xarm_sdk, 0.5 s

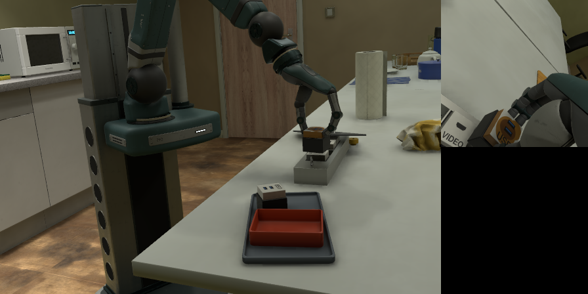R 580 125 114, 3 -11 -99, 93 36 -1, 35, tips 16 21 124, 21 71 125, 5 71 126. Base. Camera 1216 -565 318, -80 55 -24, 58 81 -8
arm.set_servo_cartesian([580.1, 124.7, 113.6, -179.4, 6.6, 111.4])
arm.set_gripper_position(312)
arm.move_thumb(15.7, 21.1, 124.4)
arm.move_index(21.3, 71.2, 124.9)
arm.move_middle(4.6, 71.4, 126.0)
base.move(0.0, 0.0, 0.0)

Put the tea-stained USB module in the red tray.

arm.set_servo_cartesian([647.5, 21.2, 114.3, -179.9, 7.6, 101.0])
arm.set_gripper_position(183)
arm.move_thumb(17.3, 47.6, 117.3)
arm.move_index(20.0, 57.9, 122.1)
arm.move_middle(4.8, 60.0, 122.4)
